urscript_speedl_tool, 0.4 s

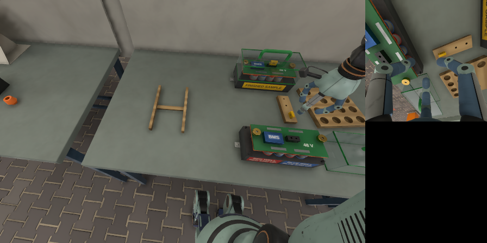R 440 414 304, 0 100 -1, 85 0 52, 52, tips 0 -34 146, 29 17 147, -30 17 147. Base. Camera 1417, 0 86 51, 100 0 0

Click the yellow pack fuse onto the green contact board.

speedl(in_tool([0.028, 0.114, 0.029, 0.02, 0.01, 1.94]), a=5)
rq_move(161)
set_thumb([0.000, 0.000, 0.000])
set_index([0.000, 0.000, 0.000])
set_middle([0.000, 0.000, 0.000])
set_base([0.000, 0.000, 0.000])
